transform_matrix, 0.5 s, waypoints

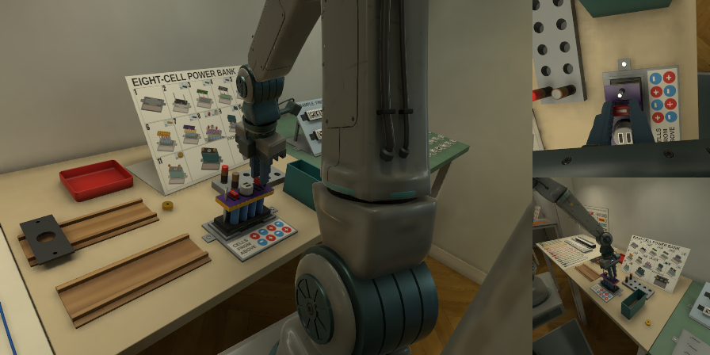R 461 -162 918, 11 -20 -97, -99 -13 -8, 19. Camera -67 250 1282, 68 -55 -48, -58 -81 12
matrix: 0.108 -0.988 0.107 0.461 -0.971 -0.128 -0.202 -0.162 0.214 -0.082 -0.973 0.918; gripper: 0.019

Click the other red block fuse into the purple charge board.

matrix: 0.108 -0.988 0.107 0.461 -0.971 -0.128 -0.203 -0.162 0.214 -0.082 -0.973 0.912; gripper: 0.000
